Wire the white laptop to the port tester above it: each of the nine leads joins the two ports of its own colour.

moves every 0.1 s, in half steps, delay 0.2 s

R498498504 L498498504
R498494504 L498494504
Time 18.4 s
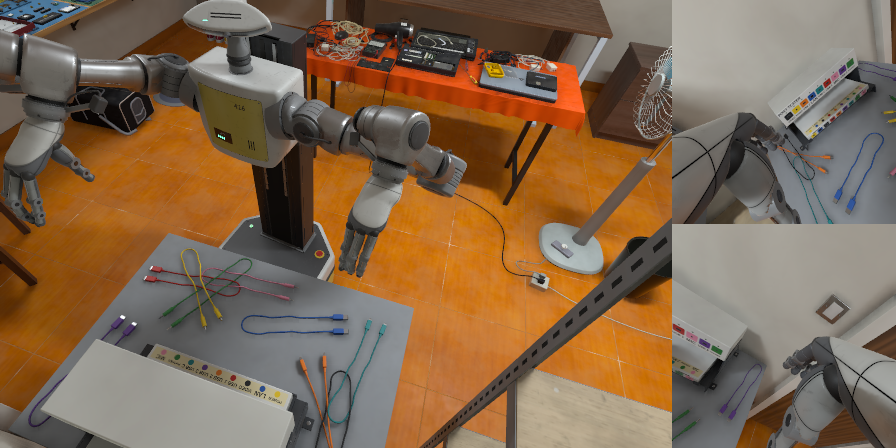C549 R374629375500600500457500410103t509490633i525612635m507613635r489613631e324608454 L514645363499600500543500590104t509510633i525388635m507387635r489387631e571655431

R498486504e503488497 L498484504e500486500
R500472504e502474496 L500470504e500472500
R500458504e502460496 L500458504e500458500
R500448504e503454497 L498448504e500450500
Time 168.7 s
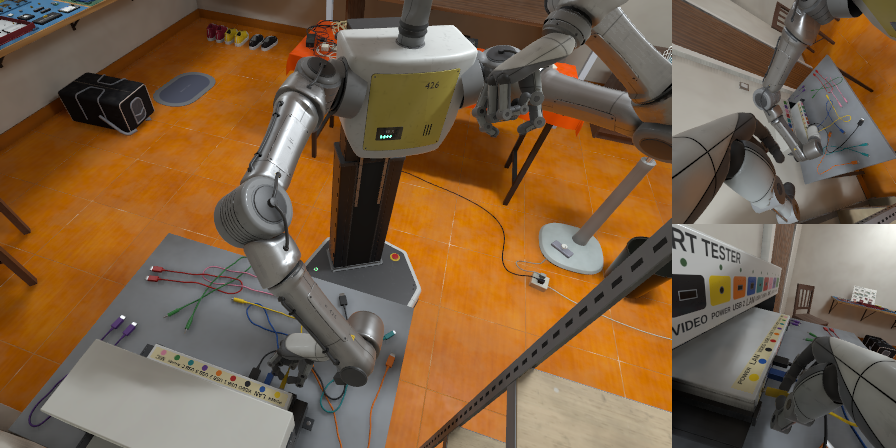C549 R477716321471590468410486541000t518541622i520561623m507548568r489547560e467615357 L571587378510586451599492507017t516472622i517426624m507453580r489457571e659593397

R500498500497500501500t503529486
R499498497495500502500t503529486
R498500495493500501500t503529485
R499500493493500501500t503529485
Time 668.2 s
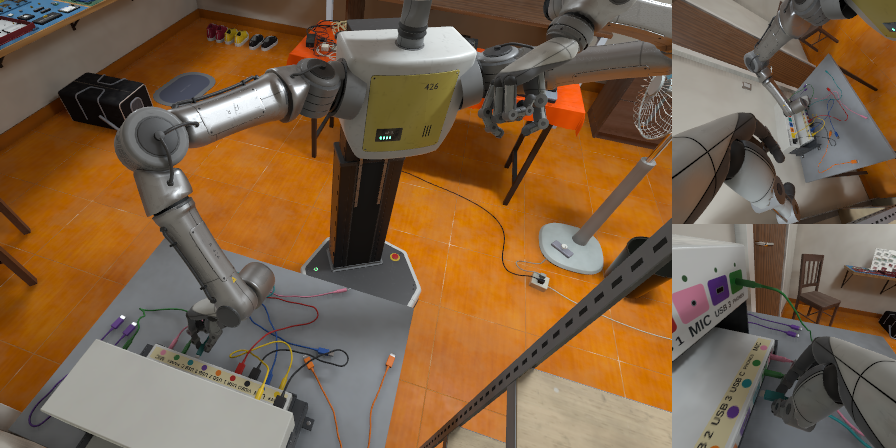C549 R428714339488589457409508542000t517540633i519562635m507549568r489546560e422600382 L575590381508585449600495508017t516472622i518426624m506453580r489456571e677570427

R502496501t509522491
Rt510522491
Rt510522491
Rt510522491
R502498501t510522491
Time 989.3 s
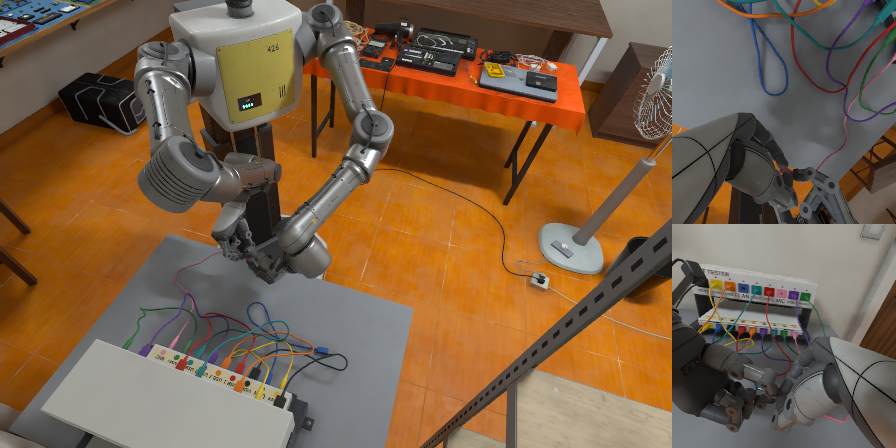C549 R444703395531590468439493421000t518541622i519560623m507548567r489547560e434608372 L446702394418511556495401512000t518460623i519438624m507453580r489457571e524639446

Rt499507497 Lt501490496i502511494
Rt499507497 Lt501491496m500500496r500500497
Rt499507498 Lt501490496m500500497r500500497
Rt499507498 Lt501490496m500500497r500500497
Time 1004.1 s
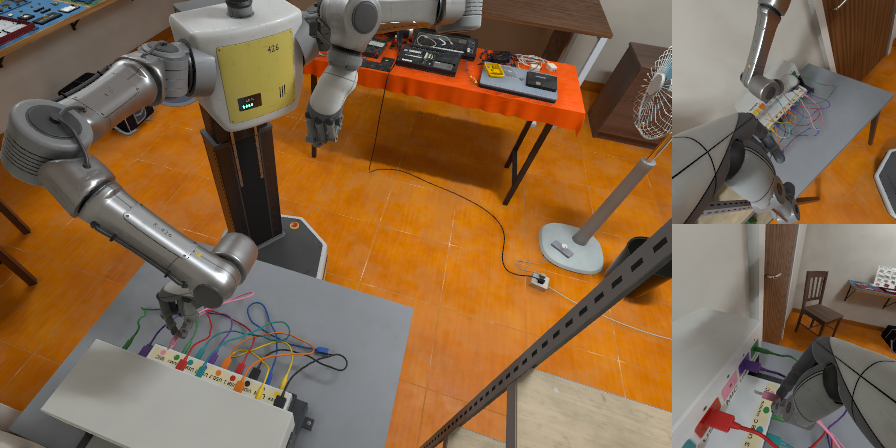C549 R422685333486590459408504539000t517540634i517560635m507549568r489546560e390591368 L497615417515598514553481583016t516472622i518426624m507453580r489456571e571575487

R500498500t502525489 L526406558461554475500
Rt502525489 L518434541473538483500
Rt502525489 L512462523484522491500
Rt502525490 L506484507495510498500
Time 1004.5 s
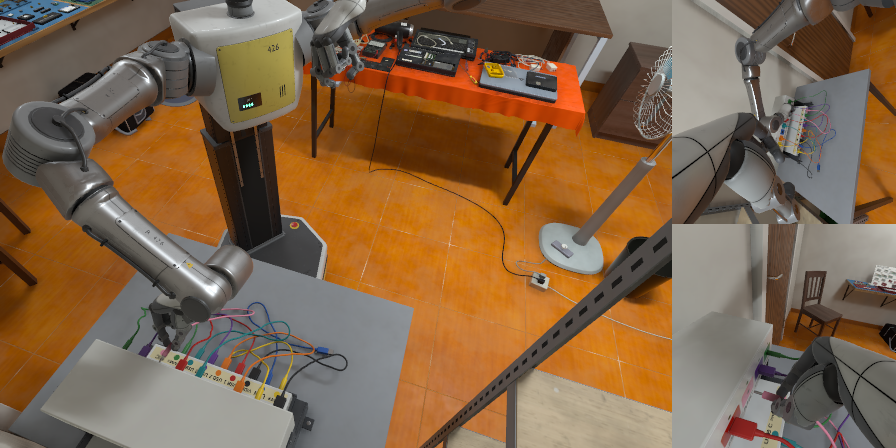C549 R420684328486590458408504539000t517540634i517560635m507549568r489546560e390592368 L504592429530590469582492557016t516472622i518426624m507453580r489456571e577570507

Rt502525490 L502494501
Rt502525490
Rt502525489
R500496504t502525489
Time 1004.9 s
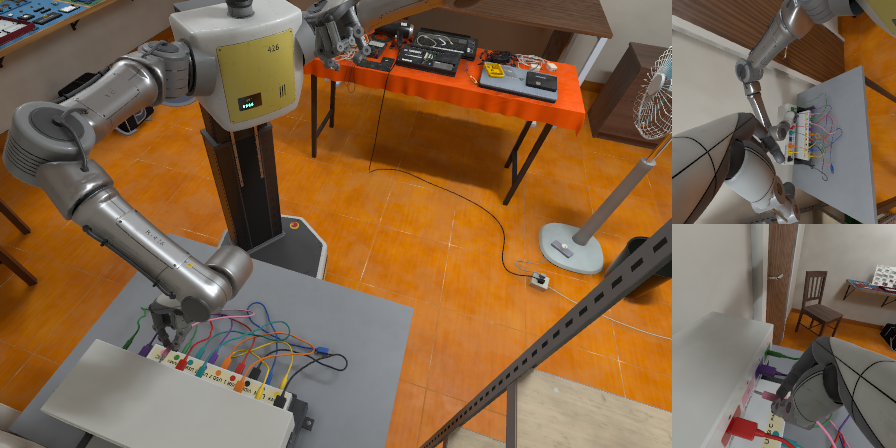C549 R420685328486590458408504539000t517540634i517560635m507549568r489546560e390592368 L506587431530586459587493549016t516472622i518426624m507453580r489456571e579570512

Rt502525489
R500496504t502525490 L498500504
Rt502525490
Rt502525490 L498500504
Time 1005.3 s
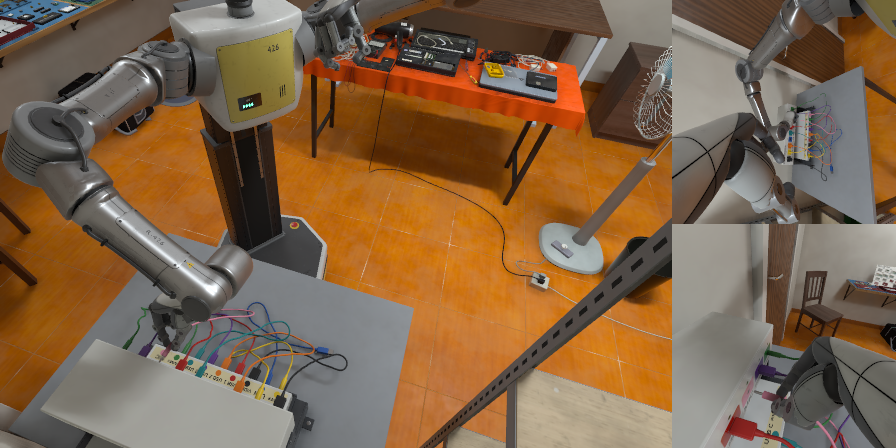C549 R421684328486590458408504539000t517540634i517560635m507549568r489546560e390592368 L506587431530586459587493549016t516472622i518426624m507453580r489456571e579570512

Rt502525489
Rt502525489
Rt502525489
R498496499503498499500t502525490
R498496495508496497500t502525490
R497498492508496497500t502525490
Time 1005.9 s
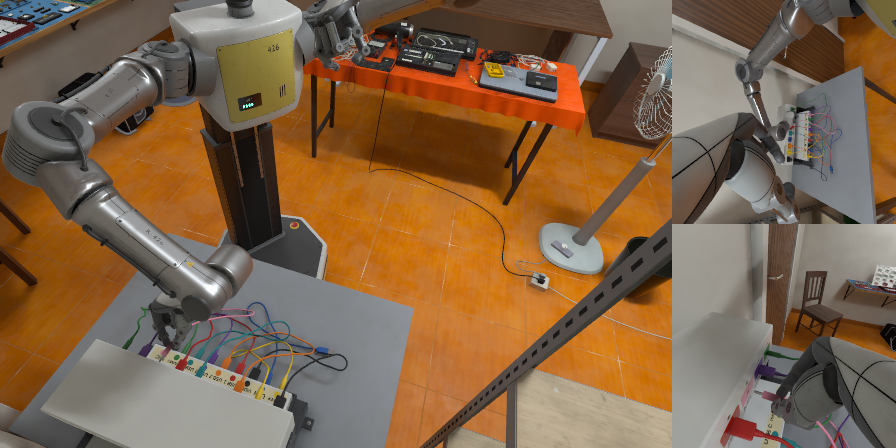C549 R420684328486590458408504539000t517540634i517560635m507549568r489546560e390592368 L505587431530586459587493549016t516472622i518426624m507453580r489456571e579570511

R498498495t502525490
R498498499t502525489
Rt502525489
Rt502525489
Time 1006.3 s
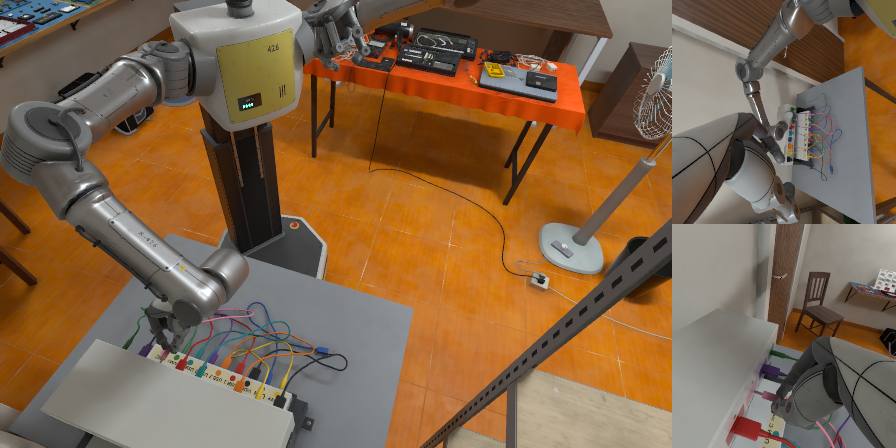C549 R420684326488592462407504537000t517540634i517560635m507549568r489546560e389592368 L505587431530586459587493549016t516472622i518426624m507453580r489456571e579570511

Rt502525490
Rt502525490i505474488
Rt502525490
R499498502t502525490
Rt502525490
R499498502t502525489
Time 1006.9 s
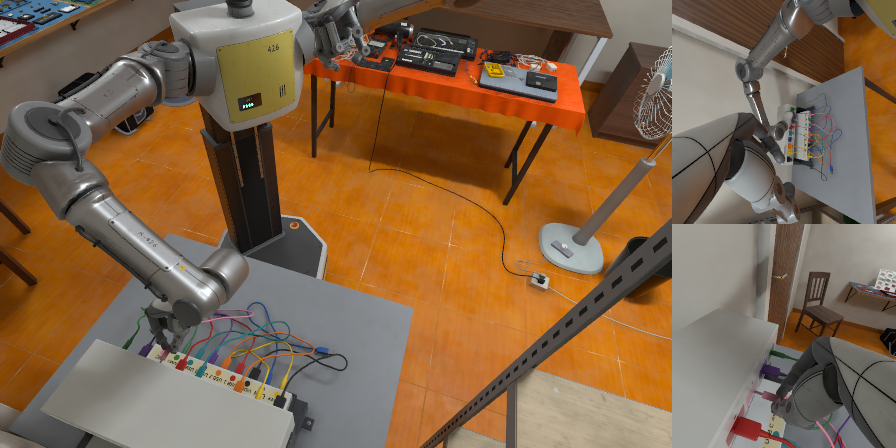C549 R420684326488592462407504537000t517540634i517560636m507549568r489546560e389592368 L505587431530586459587493549016t516472622i518426624m507453580r489456571e579570511

Rt502525489
Rt502525490
Rt502525490
R499498502t502525490
R500498500t502525490
R498498499t502525490
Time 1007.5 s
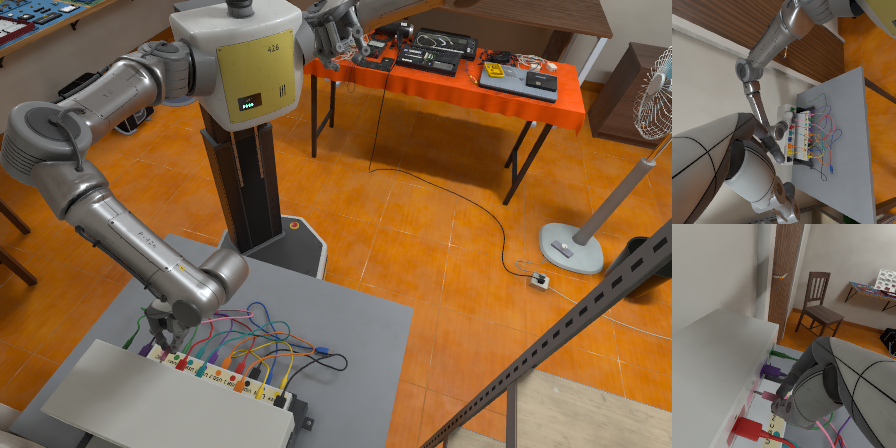C549 R420684326488592462407504537000t517540634i518560636m507549568r489546560e389592368 L505587431530586459587493549016t516472622i518426624m507453580r489456571e579570511

R498498499t502525490
R497498497t502525490
R498498495t502525489
R496496494t502525489
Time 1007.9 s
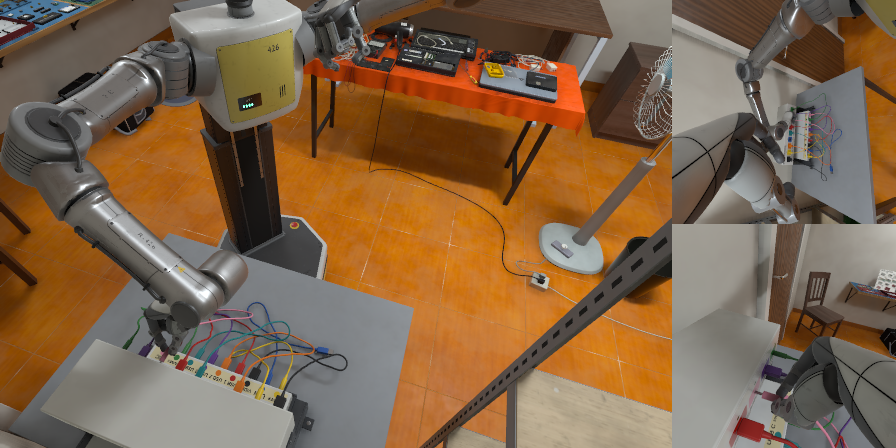C549 R420685326488592462407504537000t517540634i518560636m507549568r489546560e389592368 L505587431530586459587493549016t516472622i518426624m507453580r489456571e579570511

R496496494t502525490
R496498494500500500500t502525490
Rt502525490
Rt502525490
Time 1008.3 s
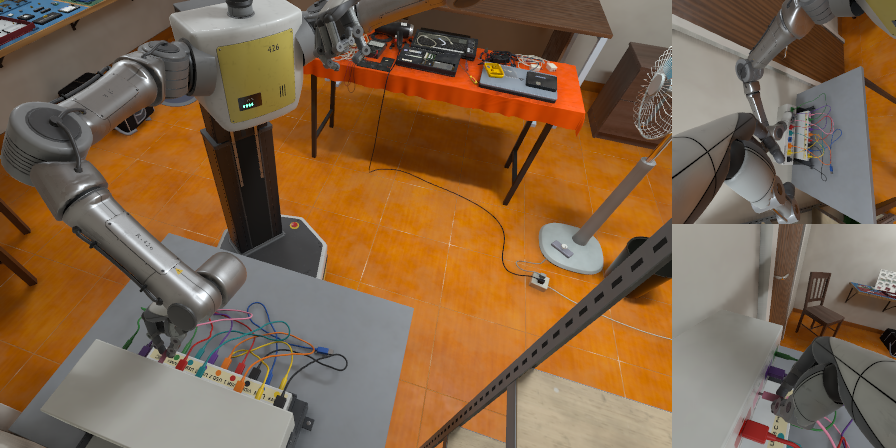C549 R419684324488592462407504537000t517540634i517560636m507549568r489546560e389592368 L505587431530586459587493549016t516472622i518426624m507453580r489456571e579570511

Rt502525490
Rt502525490
Rt502525490
R497498497t502525490
R496500494t502525490
R496500494t502525490
R494500493t502525490
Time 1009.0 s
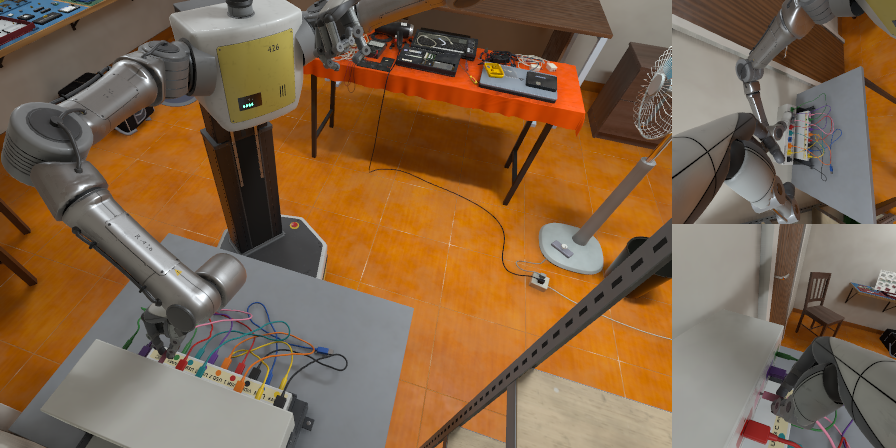C549 R419684324488592462407504537000t517540634i517560636m507549568r489546560e389592368 L506587431530586459587493549016t516472622i518426624m507453580r489456571e579570511

R493500490t502525490
R494500489t502525490
R494500489t502525490
R494500489t502525490
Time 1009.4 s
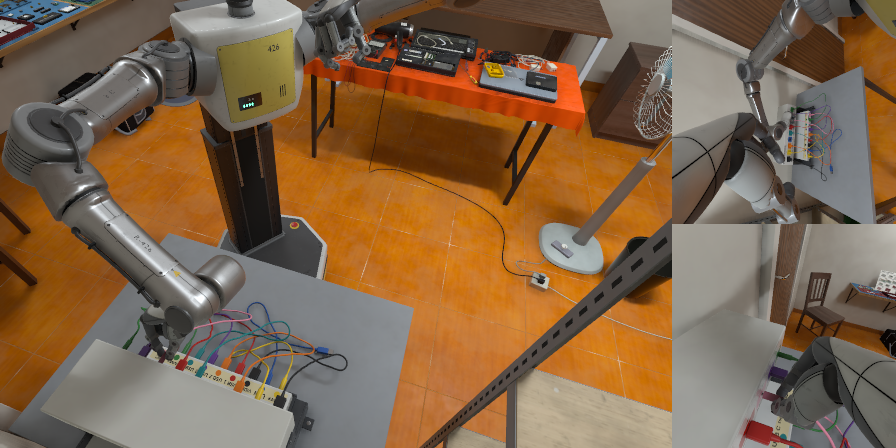C549 R419685323488592462407503537000t517540634i517560636m507549568r489546560e389593368 L506587431530586459587493549016t516472622i518426624m507453580r489456571e579570511

R493500490t502525490
R492500488t502525490
Rt502525490
R493500486t503525489
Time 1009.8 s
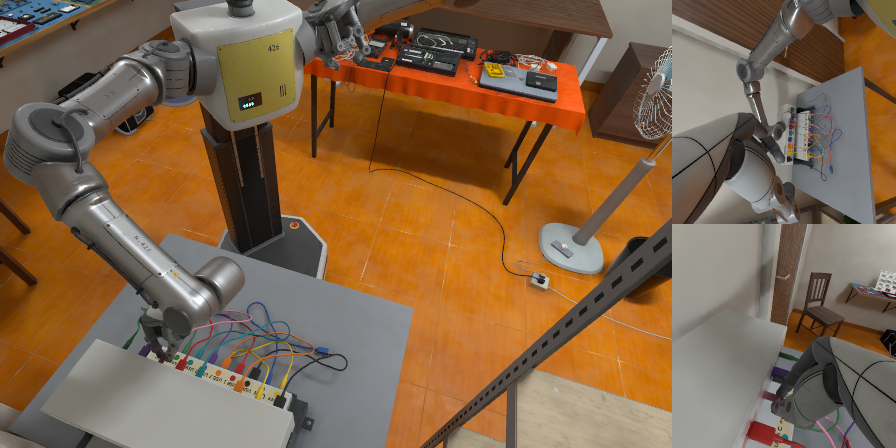C549 R419685322488592462407503537000t517540634i517560636m507549568r489546560e389593368 L506587432530586459587493549016t516472622i518426624m507453580r489456571e579570511

Rt503525489
Rt503525490i505474488
Rt503525490
Rt503525490
R493500490t503525490
R494500495t503525490
R496500498t503525490
R497500501t503525489
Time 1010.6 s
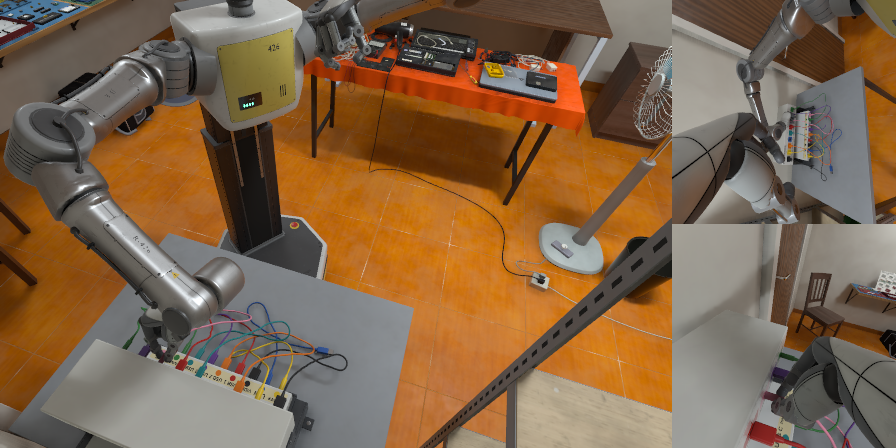C549 R419684322488592463407503537000t517541634i517560636m507549568r489546560e389593368 L506587432530586459587493549016t516472622i518426624m507453580r489456571e579570511

R498500504t503525489
R498500505t503525489
R499498506t503525489
Rt503525490
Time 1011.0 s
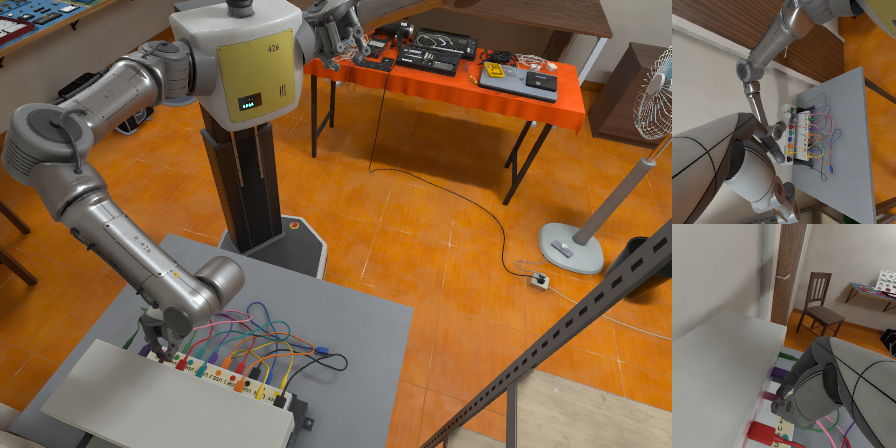C549 R419685322488592462407504537000t517541634i517560636m507549568r489546560e389593368 L506587431530586459587493549016t516472622i518426624m507453580r489456571e579570511

Rt503525490
Rt503525490
Rt503525489
Rt501514495i502485495
R499498502t500501500i500499500
Rt500499500i500501500
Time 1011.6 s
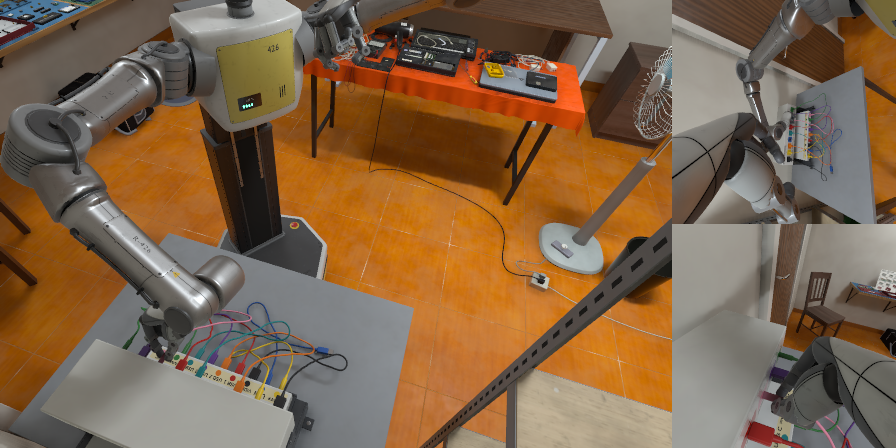C549 R419685323488592462407504537000t517540634i517560636m507549568r489546560e388593368 L505587431530586459587493549016t516472622i518426624m507453580r489456571e579570511

hold
R500488504t500500499i500500499
R504468506500498500500i500501500
R516452523500492500500t500497500i500504500
R537448550500482500500m500500502r500499503
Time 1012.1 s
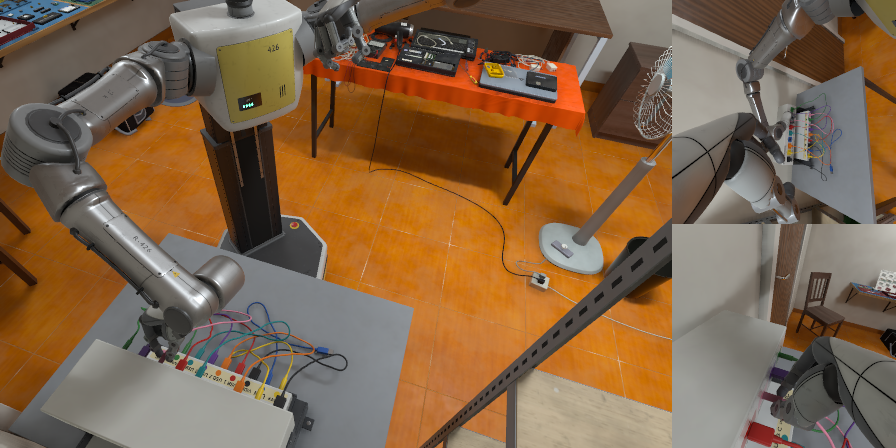C549 R419684323488592462407504537001t516538634i517562636m507549568r489546560e388592368 L505587431530586459587493549016t516472622i518426624m507453580r489456571e579570511

R556454574500472500500m500498507r500498506
R573466591499466502500i499501500m500499505r500497507e529468504
R565480583499470502500m500498505r500499506e537476501
R537492548500482500500m500498504r500500504
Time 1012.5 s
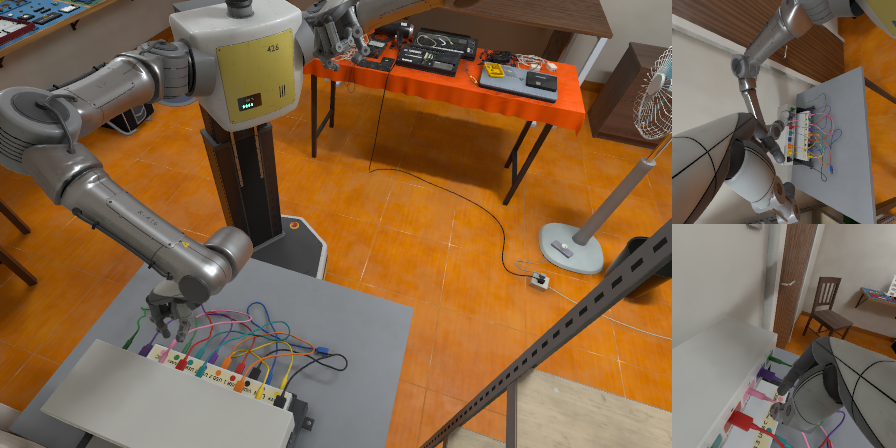C549 R425675331493592461403504526005t516536634i517566636m507548571r489545564e387586370 L505587431530586459587493549016t516472622i518426624m507453580r489456571e579570511

Rm500499504r500500503
R497500501
Rm500501502
hold
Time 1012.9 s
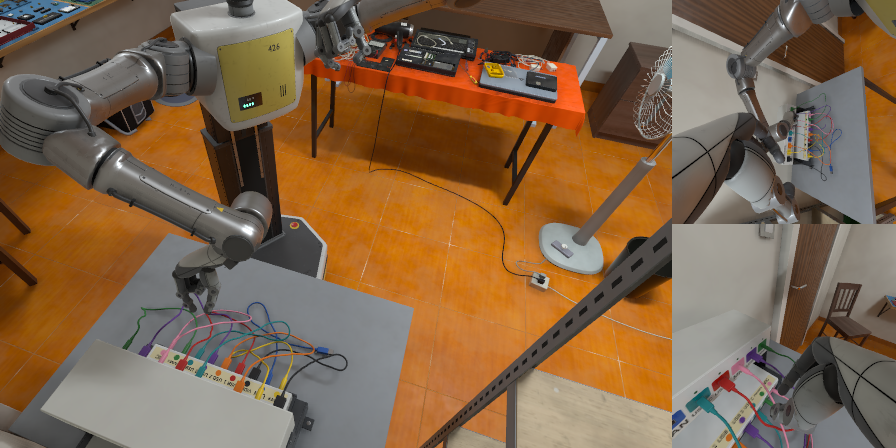C549 R435672342499591459401504511004t516535634i517566636m507545577r489543570e391582370 L506587431530586459587493549016t516472622i518426624m507453580r489456571e579570511

hold
Rt499496501i499506501
Rt497483503i499520503m499500501
Rt495468502i499535501m499501501
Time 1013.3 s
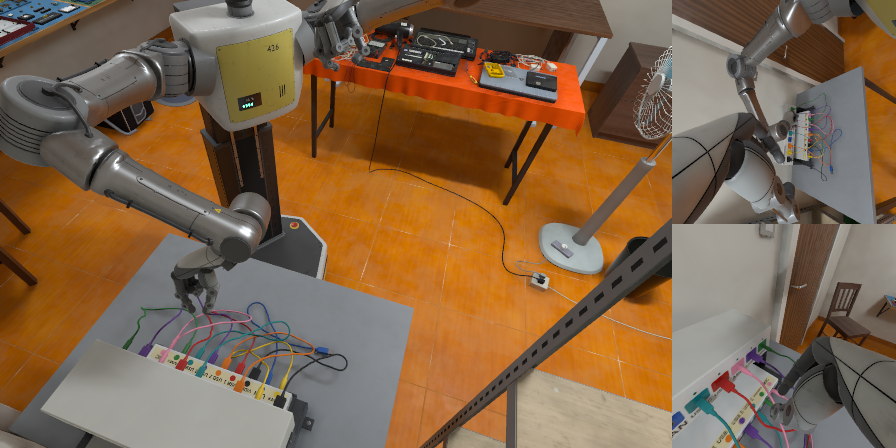C549 R434673342499592460401504512004t516535634i517566636m507546579r489543571e391582370 L505587431530586459587493549016t516472622i518426624m507453580r489456571e579570511

Rt494463498i500537497
Rt496472496i501525496
hold
hold
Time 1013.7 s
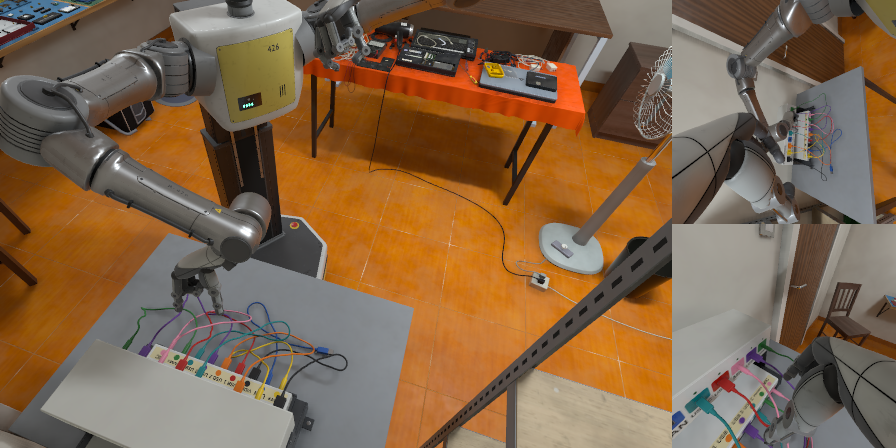C549 R434673342499592460401504512053t511504637i516601637m506547580r489543571e391582370 L505587431530586459587493549016t516472622i518426624m507453580r489456571e579570511

hold
hold
hold
hold
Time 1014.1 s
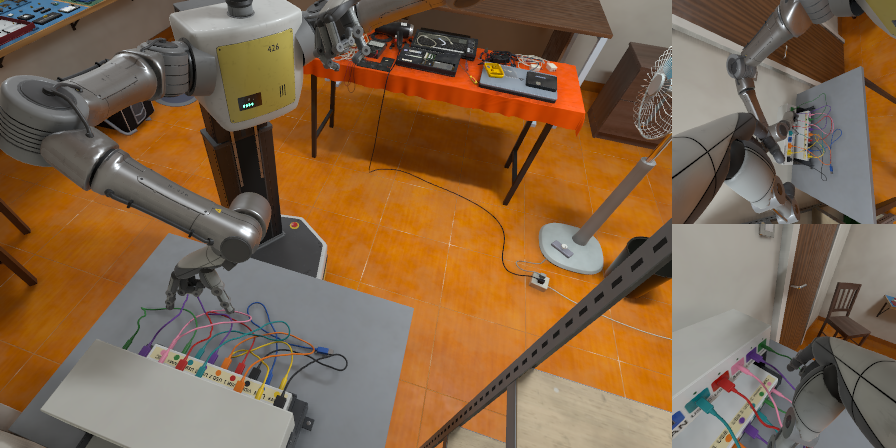C549 R434673342499592460401504512073t509490633i517612634m506547580r489543571e391582370 L505587431530586459587493549016t516472622i518426624m507453580r489456571e579570511

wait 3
R542500528500474500500t501505501i500492502
R584502552497448501500t502509501i500488502
R609508554497432501500t502511501i500487501
R610516537498428499500t502510500i500489499
R607520525499426497500t502510498i500491495e560500503
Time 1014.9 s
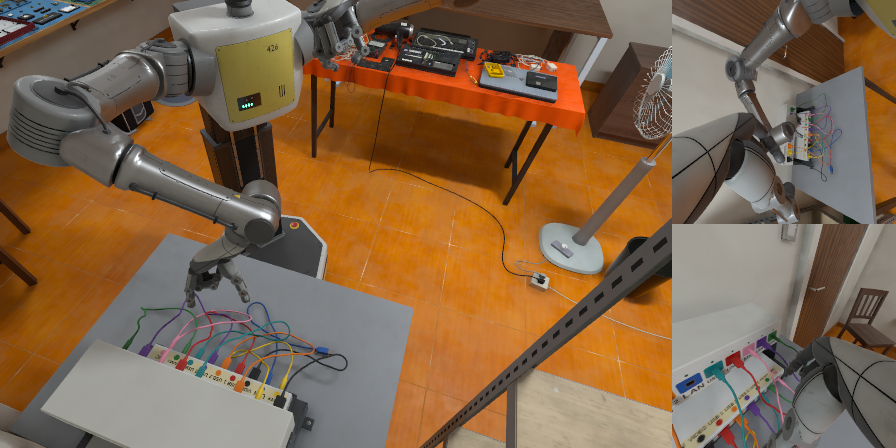C549 R445673348508591460401503488061t510497634i517602636m506547580r489543571e396582370 L505587431530586460587493549016t516472622i518426624m507453580r489456571e579570511

R605520520499426497500t502509495i500491492e555498505
R605520520499426497500t502509492i499491490
R606524518499426497500t502509491i500491493
R604542508497430497500t502510493i500491496
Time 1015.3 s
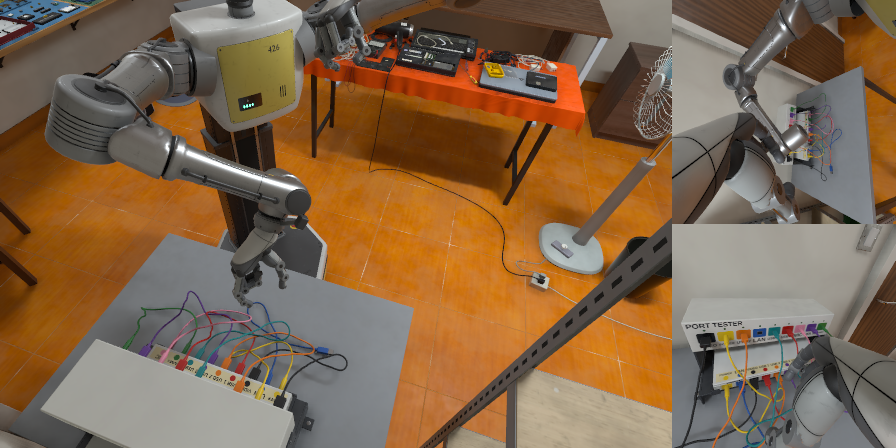C549 R469678353527591469420504440040t512511631i517588629m506547580r489543571e409581370 L506587431530586459587493549016t516472622i518426624m507453580r489456571e579570511

R600562497497434497500t502510496i501490499
R583582483499444497500t501508499
R564596475499458497500t501505500i501495500e532566493
R541598477500472496500t501503500i501495500e533570495
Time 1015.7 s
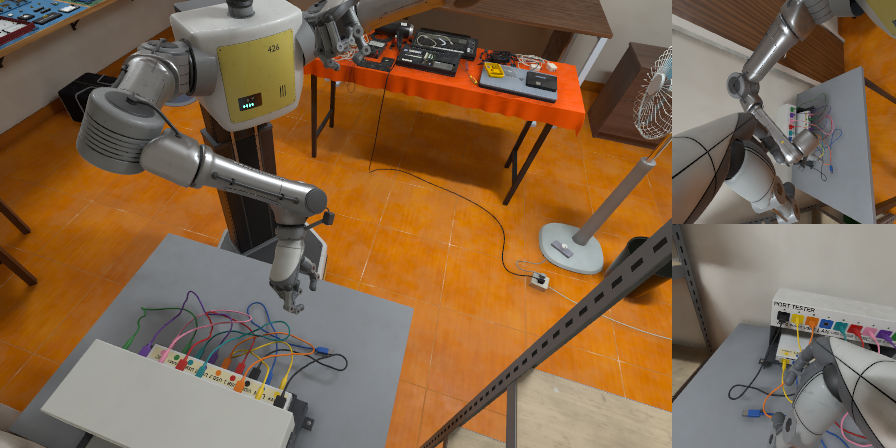C549 R491688355540591484457503410022t515523622i517575624m506547580r489543571e418586370 L506587431530586459587493549016t516472622i518426624m507453580r489456571e579570511

R524590487499484497500t501504500
R508572493499492497500t501504500
R501554498t500501500
R496528498t500504499i500495498m500500499r500500499
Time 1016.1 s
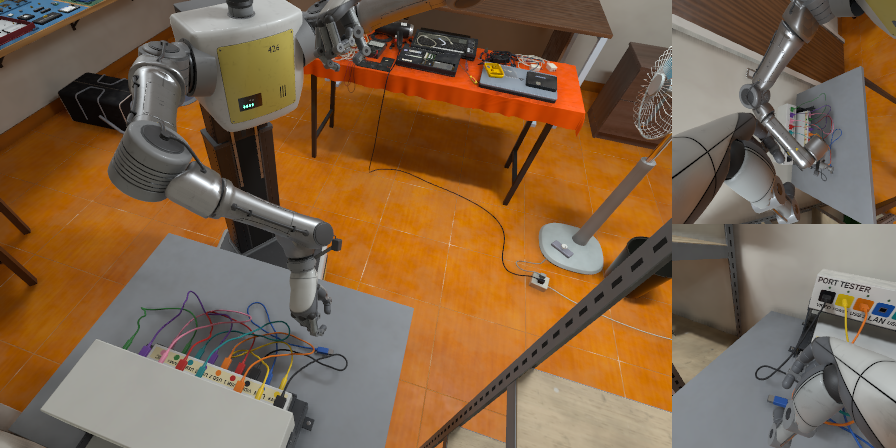C549 R500707351542590492475504403014t516528622i518570624m506547580r489543571e425599370 L506587431530586459587493549016t516472622i518426624m507453580r489456571e579570511

R497508501t500502500i499500500m501500500r500500501
Rm500500501r500500501
Rm500500501
hold
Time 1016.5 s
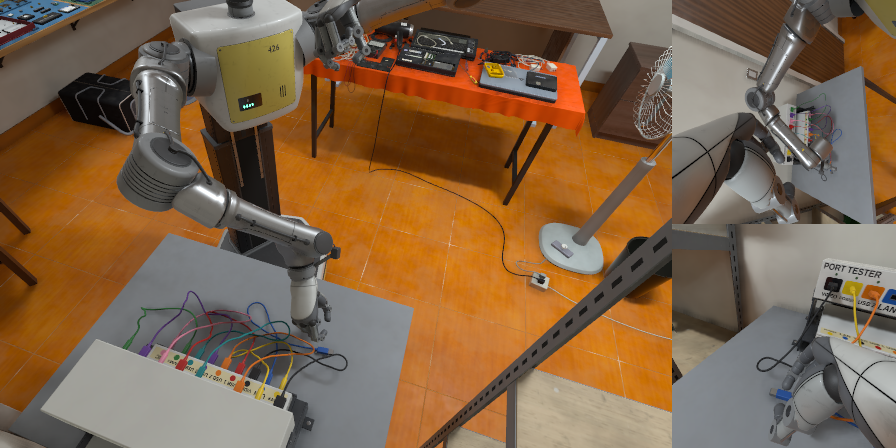C549 R500713351543590492475504403010t517531622i518569623m507547579r489543571e426605369 L506587431530586459587493549016t516472622i518426624m507453580r489456571e579570511

hold
R496498498
hold
R496500498
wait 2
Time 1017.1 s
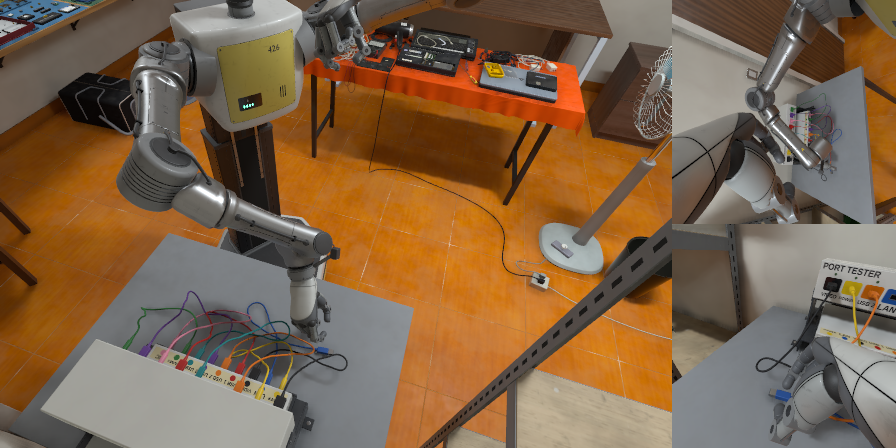C549 R500713350543590492475504403011t516531622i518570624m507547580r489543572e426605369 L506587431530586459587493549016t516472622i518426624m507453580r489456571e579570511

hold
R498510490
R498526475
R495542463
R495550458500498500500
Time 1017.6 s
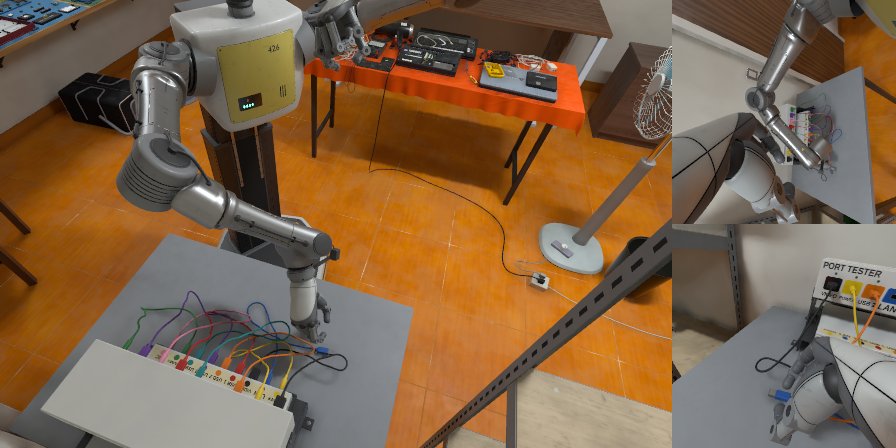C549 R499714350543590492475504403011t516531622i518570624m507547580r489543572e426606369 L506587431530586459587493549016t516472622i518426624m507453580r489456571e579570511

R495548472
R494538489
R491524500
R487514505
